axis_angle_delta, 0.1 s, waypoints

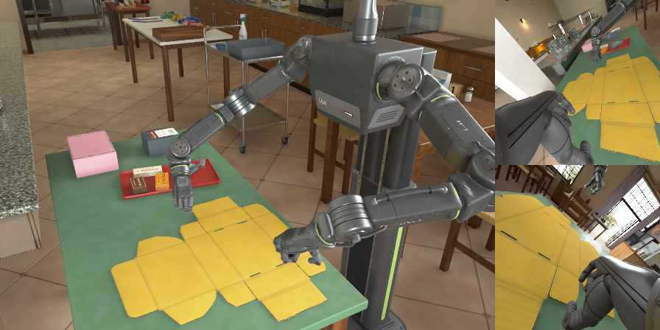R 527 -190 47, 4 14 -99, 26 95 14, 22, tips 14 15 91, 14 62 91, 5 37 62, -8 34 55, -18 33 50. L 463 305 193, -12 -16 -98, -62 79 -5, 32, tips 13 -9 92, 13 -70 92, 5 -37 62, -8 -34 56, -18 -33 50. Base. Camera 901 884 796, -43 -78 -46, -88 48 0

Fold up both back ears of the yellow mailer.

right position: 0.0 0.0 -2.0; rotation: -0.82 -0.53 0.21 0.8; gripper: 1.4; thumb: 0.0 0.4 -0.1; index: 0.0 -0.5 -0.1; middle: 0.0 0.0 -0.1; ring: 0.0 0.0 0.0; little: 0.0 0.0 0.0
left position: 1.7 -3.2 -5.0; rotation: -0.02 -0.75 -0.66 9.5; gripper: 2.6; thumb: 0.0 -0.4 -0.1; index: 0.0 0.5 -0.1; middle: 0.0 0.0 0.1; ring: 0.0 0.1 0.0; little: 0.0 0.0 -0.1
base: 0.0 0.0 0.0
